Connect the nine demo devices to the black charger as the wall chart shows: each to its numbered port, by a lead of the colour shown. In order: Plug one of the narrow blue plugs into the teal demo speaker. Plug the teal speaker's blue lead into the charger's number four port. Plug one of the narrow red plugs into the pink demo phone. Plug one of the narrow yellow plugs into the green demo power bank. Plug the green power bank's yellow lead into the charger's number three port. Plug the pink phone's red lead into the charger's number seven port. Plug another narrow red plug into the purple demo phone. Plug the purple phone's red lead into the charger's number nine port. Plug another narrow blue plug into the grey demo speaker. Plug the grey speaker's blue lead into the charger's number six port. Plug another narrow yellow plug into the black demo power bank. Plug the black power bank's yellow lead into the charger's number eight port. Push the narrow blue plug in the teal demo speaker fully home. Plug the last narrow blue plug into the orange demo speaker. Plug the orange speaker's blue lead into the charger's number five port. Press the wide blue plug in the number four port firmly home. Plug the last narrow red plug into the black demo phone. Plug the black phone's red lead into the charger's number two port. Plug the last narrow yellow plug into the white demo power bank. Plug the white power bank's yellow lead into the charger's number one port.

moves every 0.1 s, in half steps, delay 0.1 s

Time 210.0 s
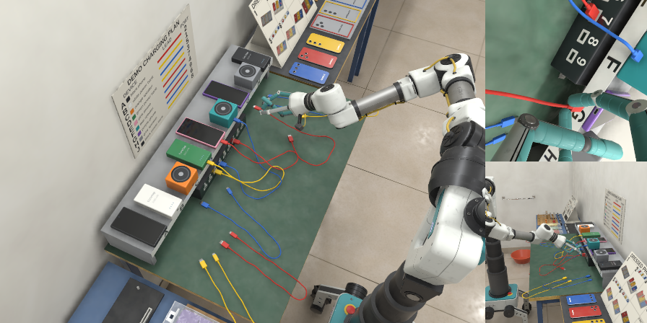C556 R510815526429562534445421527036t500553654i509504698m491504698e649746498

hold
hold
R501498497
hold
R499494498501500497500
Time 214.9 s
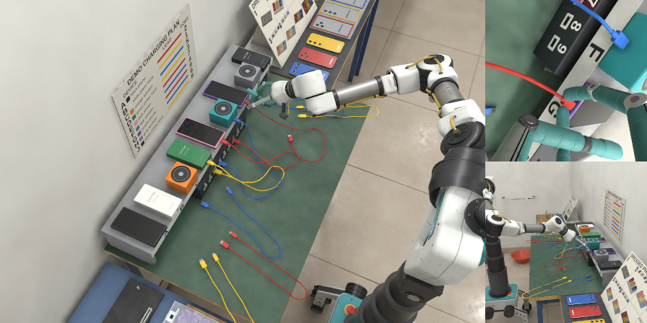C556 R501811530436569534435428526038t500553654i513495696m492500697e638747500

hold
R503498501
R508498497
R512498492
R515498490
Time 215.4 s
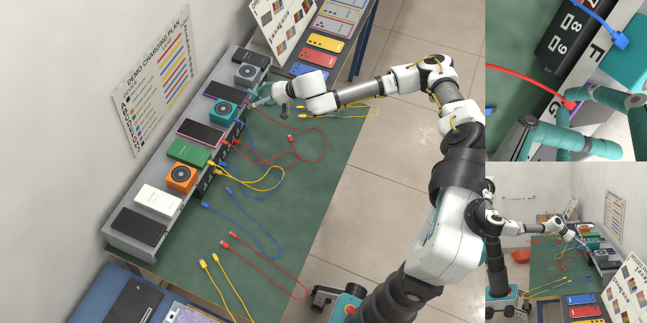C556 R502811530436569534435428526037t500553654i513498697m492500697e639746500

R515498487i496505500m503499499
R515500487i497505500
R512498489i497504500m503499499
R507498493i498504500
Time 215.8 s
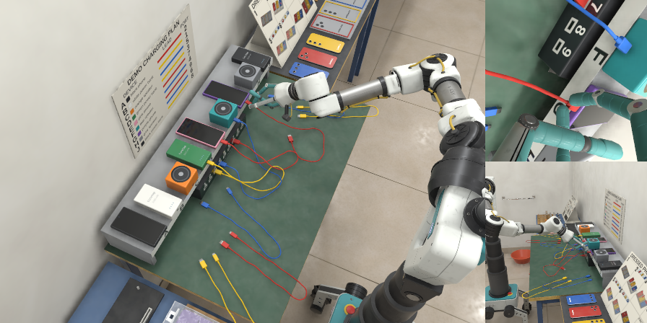C556 R504811528436569534435428526034t500553654i509506698m495499696e641746500

Ri499503500
hold
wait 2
Ri507499501m490510503
hold
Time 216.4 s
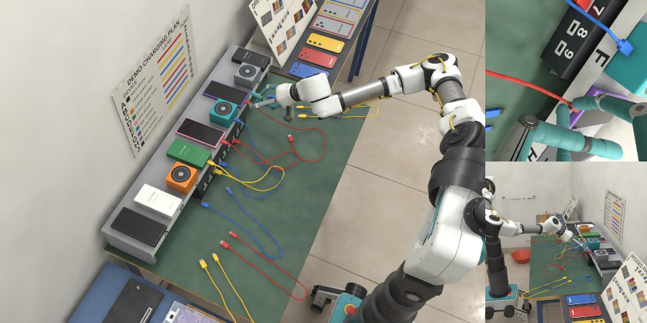C556 R505811528436569534436428526036t500553654i510510698m494501696e641746500

Rm491508503
hold
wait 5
R502498496499502503500
R501500494502504506500
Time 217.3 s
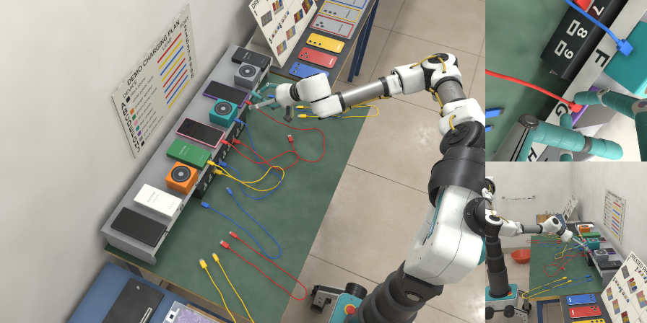C556 R505811528436569534436428526046t500553654i515509699m485508699e641746500

R501500494501506509500
R499500496501506509500
R499500496501506509500
R499500496502506511500
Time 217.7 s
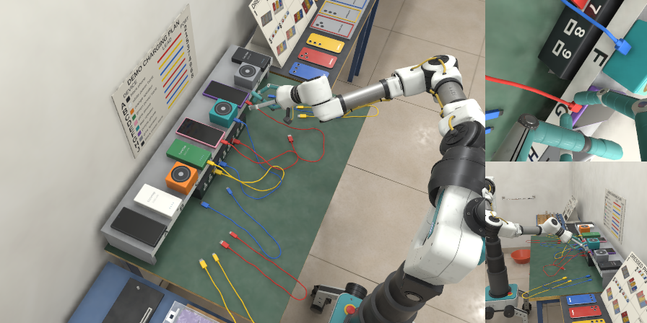C556 R505811528434566537440425527046t500553654i515509699m485508699e642748499

R501502494502506511500
R499500496502506511500
R499500496501506509500
R499500496501506509500
